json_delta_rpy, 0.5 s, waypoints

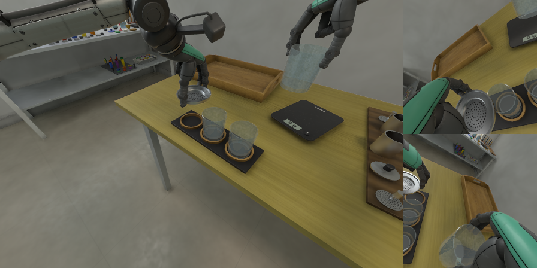R 599 -231 417, 1 0 -100, 94 35 0, 67, tips 16 8 124, 24 90 125, 6 90 125, -10 43 56, -22 42 51. L 619 21 318, 3 1 -100, -89 46 -2, 86, tips 15 4 124, 24 -97 125, 6 -96 125, -10 -43 56, -22 -41 51. Base. Head 0 24. Camera 240 0 525, 73 0 -69, 0 -100 0

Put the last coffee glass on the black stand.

{"right": {"position": {"x": -0.2, "y": 0.0, "z": -0.1}, "grip": 0.55, "thumb": {"thumb_x": 0.9, "thumb_y": 19.0, "thumb_z": -1.9}, "index": {"index_x": -0.9, "index_y": -8.8, "index_z": 0.2}, "middle": {"middle_x": -0.5, "middle_y": -10.8, "middle_z": -1.1}, "ring": {"ring_x": -0.4, "ring_y": -0.5, "ring_z": -0.2}, "little": {"little_x": 0.4, "little_y": 0.0, "little_z": -0.1}}, "left": {"position": {"x": 4.4, "y": -62.1, "z": -30.3}, "rotation": {"roll": 0.2, "pitch": -0.5, "yaw": -2.3}, "grip": 0.74, "thumb": {"thumb_x": 0.7, "thumb_y": -15.5, "thumb_z": 1.3}, "index": {"index_x": -1.5, "index_y": 7.7, "index_z": 1.4}, "middle": {"middle_x": 0.2, "middle_y": 7.3, "middle_z": 0.0}, "ring": {"ring_x": -0.1, "ring_y": -0.2, "ring_z": -0.3}, "little": {"little_x": 0.7, "little_y": 0.8, "little_z": 0.8}}, "base": {"forward": 0.0, "left": -0.2, "turn_left": 0.0}}
